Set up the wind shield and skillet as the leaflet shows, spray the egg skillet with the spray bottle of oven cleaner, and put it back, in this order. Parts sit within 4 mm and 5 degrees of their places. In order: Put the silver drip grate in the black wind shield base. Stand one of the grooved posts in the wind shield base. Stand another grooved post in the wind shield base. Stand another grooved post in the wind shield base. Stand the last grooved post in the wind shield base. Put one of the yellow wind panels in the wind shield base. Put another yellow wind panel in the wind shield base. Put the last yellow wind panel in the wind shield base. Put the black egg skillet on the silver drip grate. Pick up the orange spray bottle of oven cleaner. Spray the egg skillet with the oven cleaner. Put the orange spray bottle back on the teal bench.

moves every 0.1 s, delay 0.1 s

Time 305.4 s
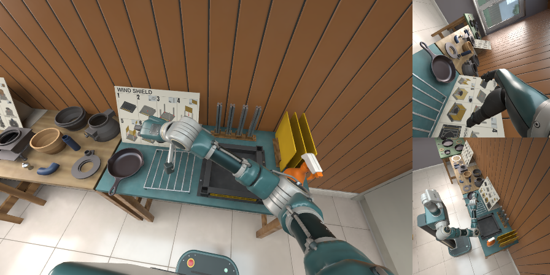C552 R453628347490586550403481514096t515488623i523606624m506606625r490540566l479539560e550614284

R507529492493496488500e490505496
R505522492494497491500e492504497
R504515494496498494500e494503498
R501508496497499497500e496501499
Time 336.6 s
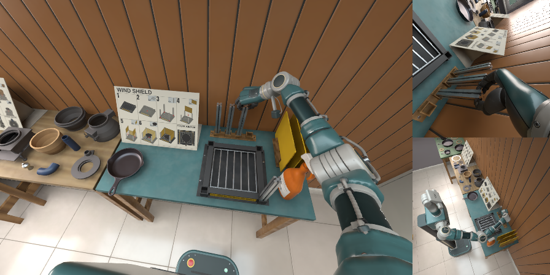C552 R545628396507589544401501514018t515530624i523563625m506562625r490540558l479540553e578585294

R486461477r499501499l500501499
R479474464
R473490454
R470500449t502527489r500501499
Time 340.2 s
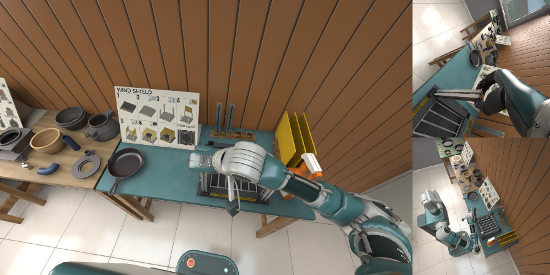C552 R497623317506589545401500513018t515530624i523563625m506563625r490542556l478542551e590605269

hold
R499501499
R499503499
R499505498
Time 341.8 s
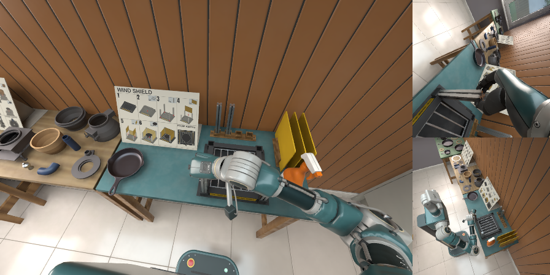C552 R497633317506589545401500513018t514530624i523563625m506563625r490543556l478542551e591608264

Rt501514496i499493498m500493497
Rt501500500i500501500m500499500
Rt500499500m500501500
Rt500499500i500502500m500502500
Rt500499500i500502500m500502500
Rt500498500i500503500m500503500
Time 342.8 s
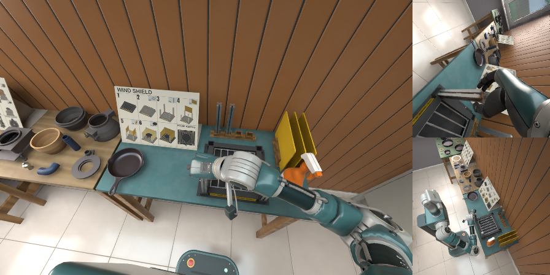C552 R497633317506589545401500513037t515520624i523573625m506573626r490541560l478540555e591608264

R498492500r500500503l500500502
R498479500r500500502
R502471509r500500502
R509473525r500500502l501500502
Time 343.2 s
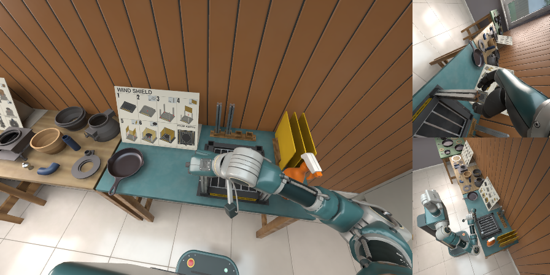C552 R497626318506589545401500513038t515520624i523573625m506573626r490541564l478540557e591605268

R515482540r500500502
R519492549
R520497552501501499500r500499501l500499501
R520499552
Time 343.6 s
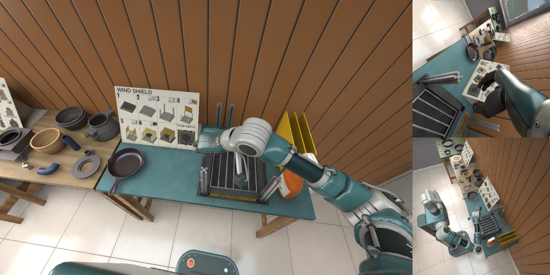C552 R505621337507589545401501513038t515520624i523573625m506573626r490541566l479540559e592598274

R519499552
R519499552
R519498552
R520498552
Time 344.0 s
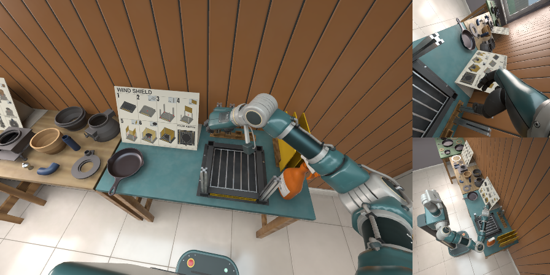C552 R514621360507589545401501513038t515520624i523573625m506573626r490540566l478539559e590593280

R520499552501501500500
R520499552502501499500
R519499552
R519498552
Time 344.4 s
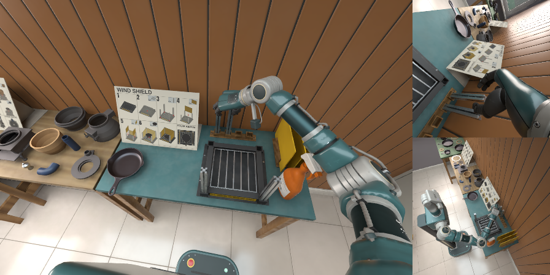C552 R523620382508589546401501514038t515520624i523573625m506573626r490540566l478539559e582589289

R517500546
R513503535
R508506521
R503507508
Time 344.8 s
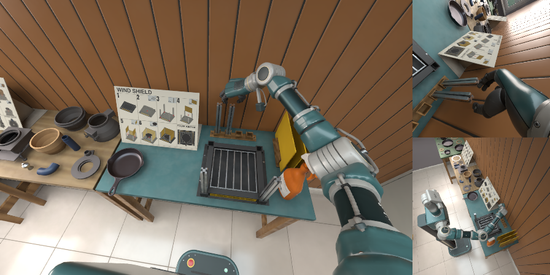C552 R530621398507589546401501514038t515520624i523573625m506573626r490540566l478539559e573584297

R500507501
hold
hold
hold
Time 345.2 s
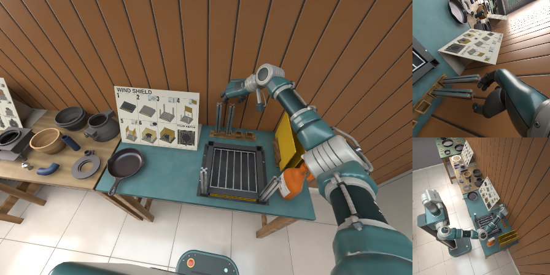C552 R530623399508588546401501514038t515520624i523573625m506573626r490540566l478539559e572585297

R498508498501501500500
R498516498
R499520498
R499518499
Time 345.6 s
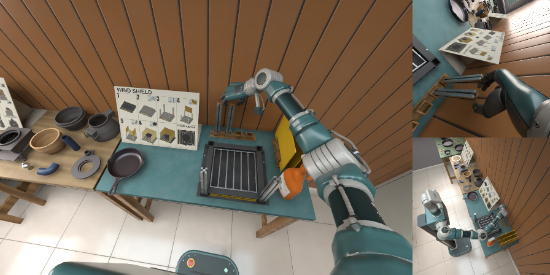C552 R530629398508588547401501515038t515520624i523573625m506573626r490540566l478539559e571587296

R499511499
R498503499
hold
hold
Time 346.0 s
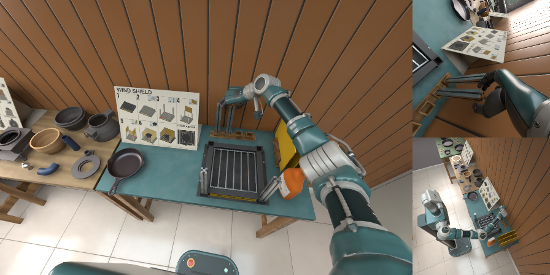C552 R530632398508588547401501515038t515520624i523573625m506573626r490540566l478539559e570589296

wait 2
Rt500505500i500495500m500494500
Rt500511500i500490500m500488500
Rt500511500i500489500m500488500
Rt500506500i500495500m500494499
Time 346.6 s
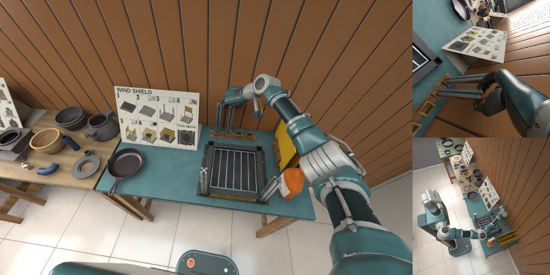C552 R530632398508588547401501515021t515528625i524564625m506564626r490540566l478539559e570589296

Rt500499500i500498500m500498499
Rt501511497i499496499m500494497r500500499l501500499
Rt502522493i499491497m499489496r500500497l501500497
Rt503529489i498488496m499486494
Rr500500497l501500497
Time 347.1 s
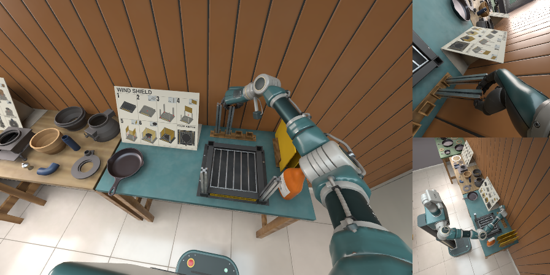C552 R530632398508588547401501515019t515529624i524563625m506563626r490540564l479539557e570589296

Ri498486495m499485493r500500497l501501497
Rr500500497
Rr500500497l500500498
Rr500500497l500500498
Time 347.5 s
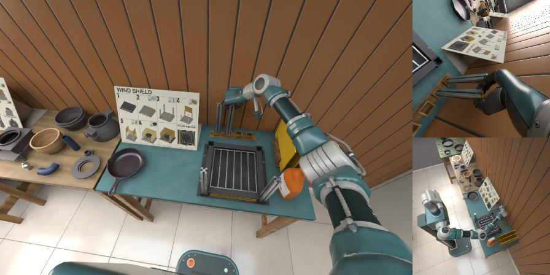C552 R530632398508588547401501515018t515530624i523563625m506562625r491540560l479540554e570589296

hold
hold
R499498498t502527490r499501499l500501499
hold
hold
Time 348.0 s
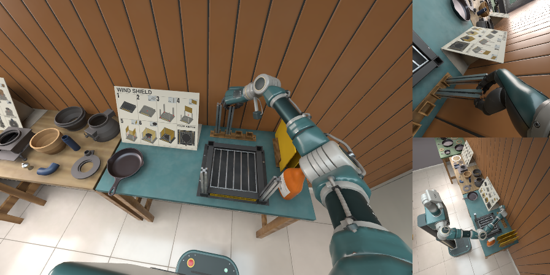C552 R530632398508588547401501515018t515530624i523563625m505562625r490540558l479540552e571589296

Rm500485494r500501499l500501499
hold
R499497499
R499486499r500502499
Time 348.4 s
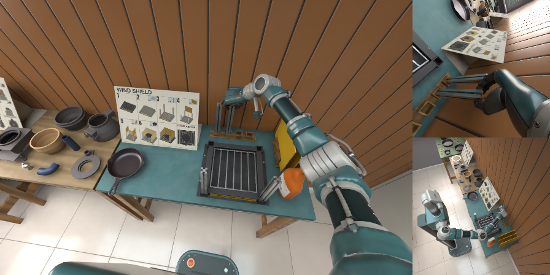C552 R530632398508588547401501515018t515530624i523563625m506562626r490541557l478541551e571589296

R500474498
R504462494t501526491i498487496m499486494
R511460488
R524471479e529493487
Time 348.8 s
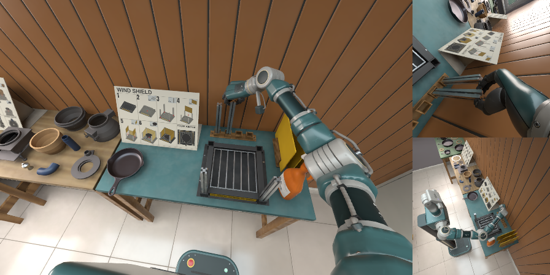C552 R531620397508588547401501515018t515530624i523563625m506562626r490543556l478541551e576585295

R535488471t501524491i499488496m500487494e537500477
R541498466
R540499466t501522492i499489496m499488495
R539500467
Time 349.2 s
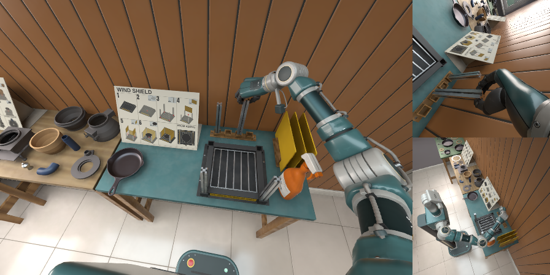C552 R546615385508588547401501515018t515529624i524562625m507562626r490543556l478541551e592585283

R538500468
R537500469t501524491
R533500472t502525491i498489496m500487494
R521504481i498488496
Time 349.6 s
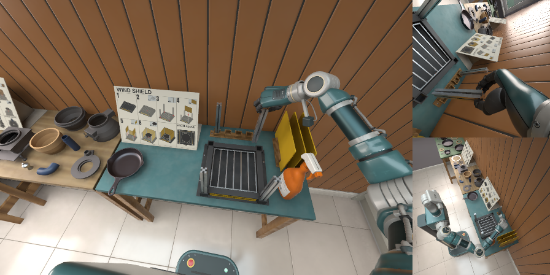C552 R560615374508588547401501515018t515529624i524562625m506562626r490543556l478541551e601586273

R509508491t502526491m499486494
R501509498
R499507500t502525491
R499504499
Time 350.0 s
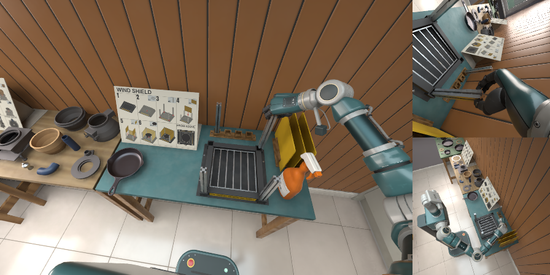C552 R566619369508588547401501515018t515530624i524562625m506562626r490543556l478541551e604587268

R499501498
hold
hold
R499501499
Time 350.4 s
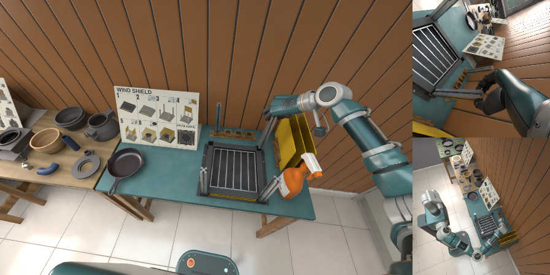C552 R566619369508588547401501515018t515529624i524562625m506562626r490543556l478541551e604587267

R499504499501499501500
R499505499502499501500
R500504499502499501500
R500502499
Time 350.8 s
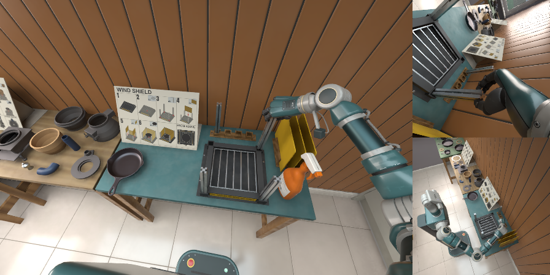C552 R567621369506587549401499514018t515529624i524562625m506562626r490543556l478541551e604589266

hold
R498499499
hold
hold
